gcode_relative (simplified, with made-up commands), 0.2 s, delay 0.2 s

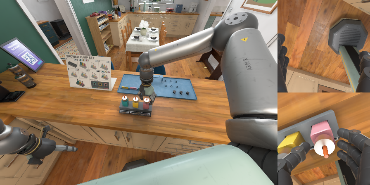R 509 -156 1062, -5 -6 -100, -59 -80 7, 48, tips 0 -34 145, 23 32 147, 0 32 147, -23 32 146. L 299 362 1039, 0 0 -100, 0 -100 0, 126, tips 0 76 145, 23 -74 147, 0 -74 147, -23 -74 147. Base. Camera 132 -15 1588, 65 -15 -75, -22 -98 0

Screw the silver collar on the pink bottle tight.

T1 G91 G1 X-0.9 Y-0.4 Z0.4 A-0.1 B0.0 C1.9 S19.2
T1 M100 (thumb) 0.0 7.0 0.1
T1 M100 (index) 0.0 -7.9 0.0
T1 M100 (middle) 0.0 -6.6 0.0
T1 M100 (ring) 0.0 -7.0 0.0
